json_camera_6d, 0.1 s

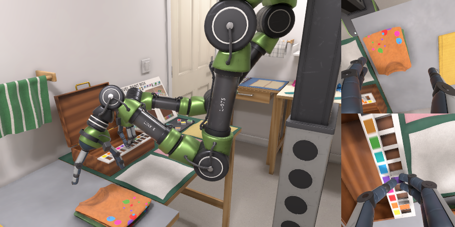R -204 134 1232, 2 94 34, 76 21 -62, 4, tips 0 -11 145, 12 10 146, -12 10 146. L -224 181 826, 2 94 35, -80 22 -56, 126, tips 0 75 145, 12 -74 147, -12 -74 147. Base. Camera 640, -2 -94 -34
{"right": {"position": [-0.204, 0.134, 1.232], "rotation": [0.651, -0.274, 0.708, 0.759, 0.211, -0.617], "gripper": 0.004, "thumb": [0.000, -0.011, 0.145], "index": [0.012, 0.010, 0.146], "middle": [-0.012, 0.010, 0.146]}, "left": {"position": [-0.224, 0.181, 0.826], "rotation": [0.600, 0.265, -0.755, -0.800, 0.222, -0.558], "gripper": 0.126, "thumb": [0.000, 0.075, 0.145], "index": [0.012, -0.074, 0.147], "middle": [-0.012, -0.074, 0.147]}, "base": [0.000, 0.000, 0.000]}

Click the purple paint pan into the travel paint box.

{"right": {"position": [-0.203, 0.142, 1.234], "rotation": [0.652, -0.274, 0.707, 0.758, 0.208, -0.618], "gripper": 0.005, "thumb": [0.000, -0.012, 0.145], "index": [0.012, 0.010, 0.147], "middle": [-0.012, 0.010, 0.147]}, "left": {"position": [-0.225, 0.181, 0.826], "rotation": [0.600, 0.264, -0.755, -0.800, 0.222, -0.558], "gripper": 0.126, "thumb": [0.000, 0.075, 0.145], "index": [0.012, -0.074, 0.147], "middle": [-0.012, -0.074, 0.147]}, "base": [0.000, 0.000, 0.000]}
